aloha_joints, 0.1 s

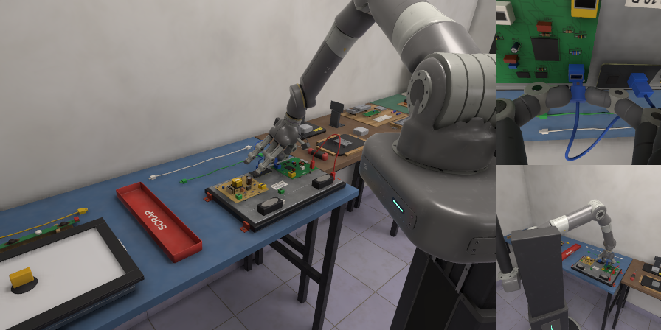R joints 94 64 18 88 -14 20 -118, 221 -636 864, 24 -20 -95, 81 58 8, 14, tips 0 -20 158, 30 115 165, 0 18 161, -30 114 165. Torso joints 917. Base. Camera 436 501 1447, -9 -88 -46, -100 9 3
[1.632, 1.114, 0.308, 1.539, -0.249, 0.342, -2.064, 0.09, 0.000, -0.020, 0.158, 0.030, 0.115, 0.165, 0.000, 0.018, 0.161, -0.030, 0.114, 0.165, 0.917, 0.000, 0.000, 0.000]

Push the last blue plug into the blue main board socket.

[1.607, 1.109, 0.286, 1.528, -0.255, 0.370, -2.054, 0.00, 0.000, -0.019, 0.157, 0.030, 0.117, 0.164, 0.000, 0.014, 0.159, -0.030, 0.114, 0.166, 0.917, 0.000, 0.000, 0.000]
